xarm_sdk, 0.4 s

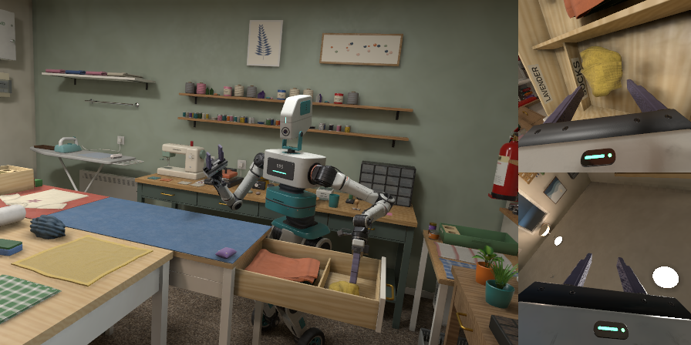R 504 -107 500, 49 57 66, -85 12 52, 60. L 272 602 49, 43 25 -87, -75 -42 -50, 106. Base. Camera 1539 1365 724, -66 -73 -17, -75 66 8
right.set_servo_cartesian([504.4, -107.1, 500.1, 37.9, 32.6, 104.7])
right.set_gripper_position(401)
left.set_servo_cartesian([272.2, 601.6, 49.5, -150.0, 0.1, -60.6])
left.set_gripper_position(701)
base.move(0.0, 0.0, 0.0)

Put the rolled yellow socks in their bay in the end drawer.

right.set_servo_cartesian([504.5, -107.1, 500.2, 38.0, 32.4, 104.8])
left.set_servo_cartesian([265.2, 597.4, 49.1, -150.1, 0.1, -60.6])
left.set_gripper_position(721)
